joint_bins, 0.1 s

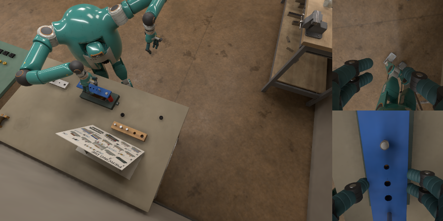R joints 90 52 -64 117 94 -96 127, 382 -103 983, -1 -2 -100, 72 -69 0, 50, tips 0 -34 145, 12 33 146, -12 33 146. L joints 114 114 -89 132 -68 91 -13, 291 370 1068, 0 0 -100, 59 -81 0, 41, tips 0 30 146, 12 -29 147, -12 -29 147. Torso joints 473. Base. Camera 1140 157 1983, -38 13 -92, 37 93 -2

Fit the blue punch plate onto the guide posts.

127 128 128 128 127 128 128 70 128 128 128 128 128 128 128 128 128 128 128 128 128 128 128 128 84 128 128 128 128 128 128 128 128 128 128 128 128 128
